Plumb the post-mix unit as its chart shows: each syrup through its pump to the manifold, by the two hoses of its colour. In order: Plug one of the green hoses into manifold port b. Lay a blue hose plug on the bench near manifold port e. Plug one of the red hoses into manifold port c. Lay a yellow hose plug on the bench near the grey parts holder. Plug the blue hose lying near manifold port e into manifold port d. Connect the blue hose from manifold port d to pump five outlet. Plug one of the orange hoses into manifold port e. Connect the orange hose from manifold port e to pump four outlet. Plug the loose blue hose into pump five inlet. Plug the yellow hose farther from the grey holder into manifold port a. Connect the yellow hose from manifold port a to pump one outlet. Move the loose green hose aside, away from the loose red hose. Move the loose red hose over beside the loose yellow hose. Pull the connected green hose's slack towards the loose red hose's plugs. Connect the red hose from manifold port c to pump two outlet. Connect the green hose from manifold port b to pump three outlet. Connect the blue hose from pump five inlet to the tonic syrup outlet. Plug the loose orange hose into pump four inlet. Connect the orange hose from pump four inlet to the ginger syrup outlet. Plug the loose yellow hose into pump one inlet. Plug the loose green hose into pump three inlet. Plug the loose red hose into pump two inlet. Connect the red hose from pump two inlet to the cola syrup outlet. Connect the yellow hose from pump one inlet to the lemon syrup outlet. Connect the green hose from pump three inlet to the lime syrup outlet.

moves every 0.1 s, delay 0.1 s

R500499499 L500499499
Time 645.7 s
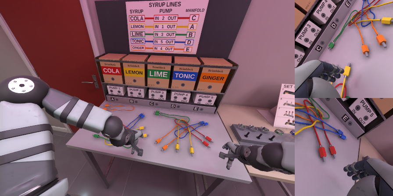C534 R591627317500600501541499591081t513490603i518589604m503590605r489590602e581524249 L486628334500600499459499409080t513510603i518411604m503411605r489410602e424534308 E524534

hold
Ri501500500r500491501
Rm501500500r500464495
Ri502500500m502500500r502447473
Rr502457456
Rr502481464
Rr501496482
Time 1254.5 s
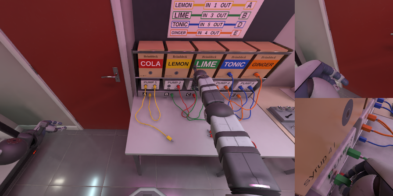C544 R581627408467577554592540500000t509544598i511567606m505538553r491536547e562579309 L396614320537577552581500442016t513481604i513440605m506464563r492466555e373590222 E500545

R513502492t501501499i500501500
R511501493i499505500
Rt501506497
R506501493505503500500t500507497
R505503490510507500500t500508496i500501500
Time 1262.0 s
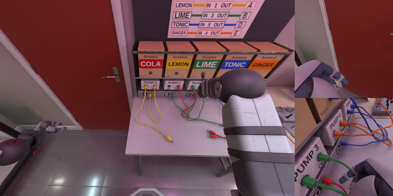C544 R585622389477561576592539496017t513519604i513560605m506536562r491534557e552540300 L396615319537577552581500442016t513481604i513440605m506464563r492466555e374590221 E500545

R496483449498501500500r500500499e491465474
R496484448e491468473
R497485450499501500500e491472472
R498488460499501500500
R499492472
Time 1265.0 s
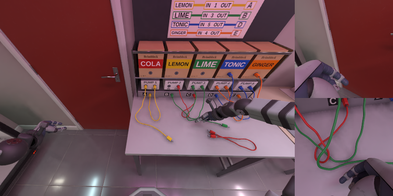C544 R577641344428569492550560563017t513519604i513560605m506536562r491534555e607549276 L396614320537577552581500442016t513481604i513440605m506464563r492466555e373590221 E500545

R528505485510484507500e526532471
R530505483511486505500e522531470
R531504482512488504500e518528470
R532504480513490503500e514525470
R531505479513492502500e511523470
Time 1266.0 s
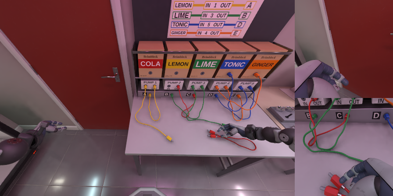C544 R607647325425566492516530594017t513519604i513560605m506536562r491534555e624576245 L396614320537577552581500442016t513481604i513440605m506464563r492466555e373590222 E500545

R511501490505499499500
R506500493
R502500496
hold
hold
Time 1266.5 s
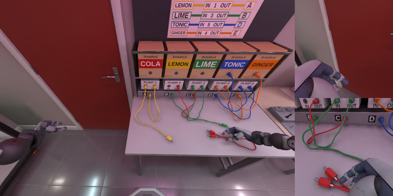C544 R612648321426567495515525596017t513519604i513560605m506536562r491534555e625579239 L396614320537577552581500442016t513481604i513440605m506464563r492466555e373590222 E500545

hold
hold
hold
R498499499
hold
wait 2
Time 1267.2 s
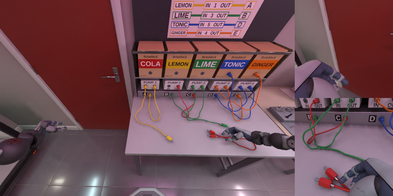C544 R611648321426567494515525596017t513519604i513560605m506536562r491534555e625579239 L396614320537577552581500442016t513481604i513440605m506464563r492466555e373590222 E500545

R491501502501499500500t500501500i500499500
R482503505t501509499i501492499r500500499
R475505508500500499500t500501500i499500500r501500500
R474507509t500507499i500494499
R480510506501500499500t499497501i499503501r500500501
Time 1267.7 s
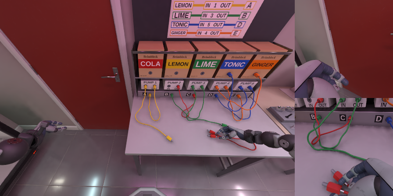C544 R603649325427568494515524596011t513523604i513557605m506536562r492534555e624578241 L396614320537577552581500442016t513481604i513440605m506464563r492466555e373590222 E500545

R490513503
R497512501
R500510501500500500500t500498500i500501500
R500507502
R500508501
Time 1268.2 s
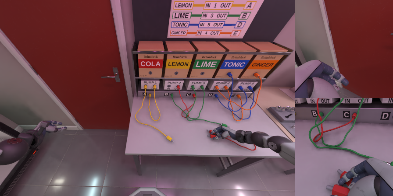C544 R599655327427568495514523596013t512521605i513555605m506536562r492534556e624576247 L396614320537577552581500442016t513481604i513440605m506464563r492466555e373590222 E500545

R500510501i499505501e498503508
R501511499i498508501
R500511498i498512502
R500510497i497515502
Ri496517502
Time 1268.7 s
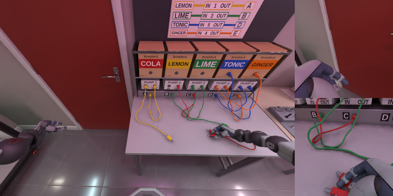C544 R600655329427569496515521597010t513520605i515549604m506536562r492534556e624576250 L397614320537576552581500442016t513481604i513440605m506464563r492466555e374590223 E500545

Ri496519502
Ri495520502
Rt500499500i495523502
Ri495524501
Ri495525501
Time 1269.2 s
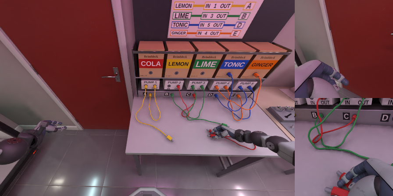C544 R600655329427569496515520597012t512520605i514551604m506536562r492534556e624576250 L397614320537576553581500442016t513481604i513440605m506464563r492466555e374590224 E500545

Ri495526500
Ri494527500
Ri494528500
Ri494529499
Ri494529499
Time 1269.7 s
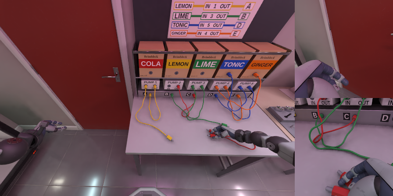C544 R600655329427569497514520597014t512520605i513555605m506536562r492534556e625576251 L397614321537576553581500442016t513481604i513440605m506464563r492466555e374590224 E500545

Ri494528498
R502511500i494528498
R502507501498500500500i494529498
R502501502499500500500i494529497
R502496502499500500500
R503490501i496512497
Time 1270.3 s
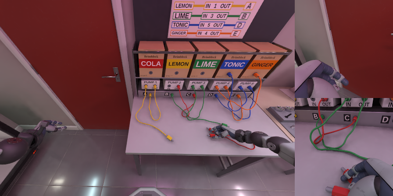C544 R600654329428569497514519597023t512519605i511572606m506536562r492534556e625577248 L397614320537577552581500442016t513481604i513440605m506464563r492466555e374590224 E500545

R507484496i498500500
R511481491i502482503
R516483488i503477502
R519488487i503481501e501502489
R517493490
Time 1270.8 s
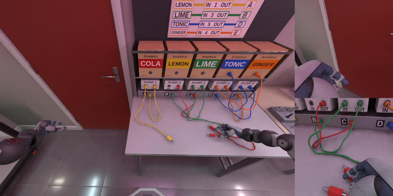C544 R604647326428569497515520597021t512519605i511569606m506536562r492534556e625579240 L396614320537577552581500442016t513481604i513440605m506464563r492466555e373590222 E500545

R511496494
R506498497
hold
hold
hold
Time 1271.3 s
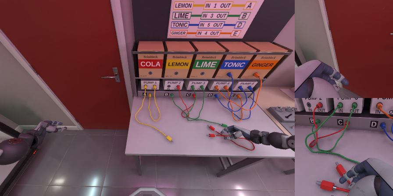C544 R609646323428569496515520597017t512519605i513560606m506536562r492534556e625580238 L396615320537577552581500442016t513481604i513440605m506464563r492466555e373590222 E500545

R491503502499498501500t500501500i500498500
R483507506498496502500
R478510509498495502500
R476513509498495501500
R482514505498496501500
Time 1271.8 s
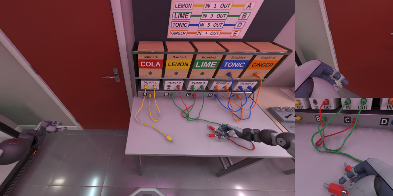C544 R602649326426567490508523597015t513520605i513559606m506536562r492534556e624577244 L396615320537577552581500442016t513481604i513440605m506464563r492466555e373590222 E500545

R491514502e497502515
R498512501
R501510501
R500507502
R499506502
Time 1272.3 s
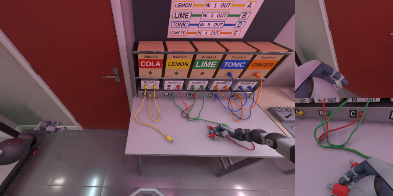C544 R599656328426566487505525597015t513520605i513558606m506536562r492534556e623576252 L396614320537577552581500442016t513481604i513440605m506464563r492466555e373590222 E500545

R500505502
R500505501
hold
Ri499503500
Ri499504500
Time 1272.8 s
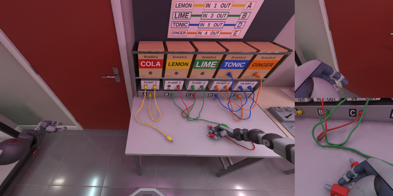C544 R599658329426566488505524597013t513520605i513556605m506536562r492534556e622576255 L396614320537577552581500442016t513481604i513440605m506464563r492466555e373590222 E500545

Ri499505500
hold
R502502498i498506501
R504502498
R505502498i498506502
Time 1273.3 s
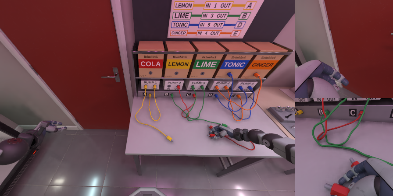C544 R599658329426566487505524597014t513520605i513556604m506536562r492534556e623577255 L396614320537577552581500442016t513481604i513440605m506464563r492466555e373590222 E500545

R505502498i498507501
Ri498507501
R504503498
R503503498
Ri497508501
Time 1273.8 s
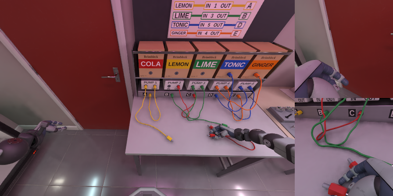C544 R600657329426566487505524597014t513520605i513557605m506536562r492534556e623577256 L396614320537577552581500442016t513481604i513440605m506464563r492466555e374590222 E500545

hold
R504503498
R506503498
R508503498
R508503498i497508500
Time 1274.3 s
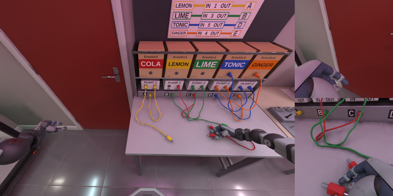C544 R601657329426566488505524597014t513520605i513558606m506536562r492534556e623577256 L397614320537577552581500442016t513481604i513440605m506464563r492466555e374590222 E500545

hold
hold
hold
Rt500503500i499503501
Rt500506500i500497501
Ri500496500
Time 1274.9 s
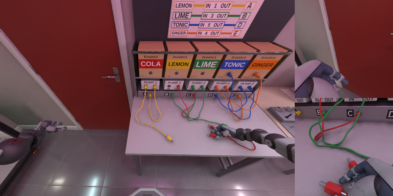C544 R602657329426566488505524597014t513521605i513559605m506536562r492534556e623577256 L397614320537577552581500442016t513481604i513440605m506464563r492466555e374590222 E500545

Rt500505500i500494500
Rt500501499i500497499
Rt501514496i501486496m500500499r500500498
Rt503526489i504475489m500500497
Rt504533484i506469484r500500497
